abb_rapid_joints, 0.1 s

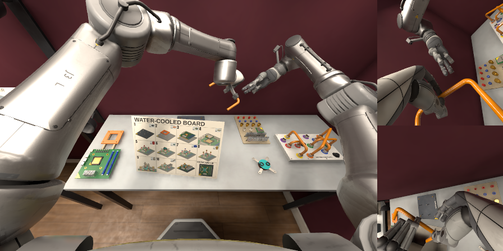R joints 70 52 -43 48 116 -98 57, 724 -316 1107, -47 84 -26, 53 4 -84, 30, tips 15 27 135, 26 74 136, 6 74 135, -11 43 71. L joints 114 13 -106 65 -114 29 -137, 729 -224 1097, 52 5 -85, -51 82 -26, 0, tips 18 -41 122, 19 -63 123, 7 -48 68, -11 -46 60. Torso joints 759. Base. Camera 137 -4 1457, 68 0 -74, -1 -100 0
T_ROB_R: MoveAbsJ [70.1,52.2,-43.0,47.9,115.8,-97.7,56.6], vmax, fine, tool0;
T_ROB_R: g_MoveTo 30.2;
T_ROB_R: Set_thumb [14.7,27.3,134.6];
T_ROB_R: Set_index [25.7,73.6,135.6];
T_ROB_R: Set_middle [6.4,73.7,135.3];
T_ROB_R: Set_ring [-10.7,43.4,71.1];
T_ROB_L: MoveAbsJ [114.2,13.4,-106.1,64.8,-113.7,29.3,-137.4], vmax, fine, tool0;
T_ROB_L: g_MoveTo 0.0;
T_ROB_L: Set_thumb [18.1,-40.9,121.7];
T_ROB_L: Set_index [19.3,-62.6,122.7];
T_ROB_L: Set_middle [7.2,-48.2,67.9];
T_ROB_L: Set_ring [-10.8,-46.4,59.8];
Set_torso [758.9];
Set_base [0.0,0.0,0.0];

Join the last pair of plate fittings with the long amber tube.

T_ROB_R: MoveAbsJ [70.1,52.2,-43.0,47.9,115.7,-97.6,56.7], vmax, fine, tool0;
T_ROB_R: g_MoveTo 30.0;
T_ROB_R: Set_thumb [15.0,27.2,134.6];
T_ROB_R: Set_ring [-10.7,43.5,71.0];
T_ROB_L: MoveAbsJ [115.1,11.8,-105.5,63.6,-112.2,28.6,-140.2], vmax, fine, tool0;
T_ROB_L: Set_thumb [18.9,-51.9,117.4];
T_ROB_L: Set_index [21.0,-51.5,117.3];
T_ROB_L: Set_middle [7.2,-48.0,67.6];
